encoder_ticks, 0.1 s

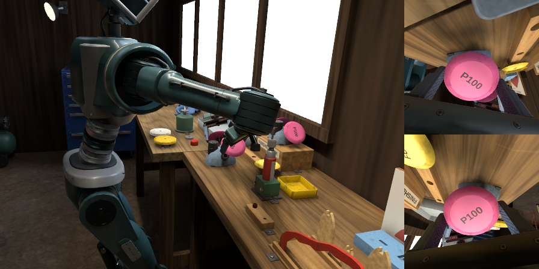R joints 78 60 -96 119 -86 37 -54, 416 -106 106, 17 67 -73, -93 -12 -34, 89. L joints 64 40 -78 83 -57 67 -106, 454 67 81, -26 -75 -61, 77 -54 34, 89. Torso joints 434. Base. Camera -176 -1015 466, 43 85 -29, 90 -44 4
2936,2735,952,3399,1069,2471,1430,89,2777,2497,1158,2997,1397,2806,840,89,434,0,0,2048

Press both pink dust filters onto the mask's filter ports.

2883,2792,944,3445,1037,2368,1469,79,2777,2497,1158,2997,1397,2806,839,79,434,0,0,2048
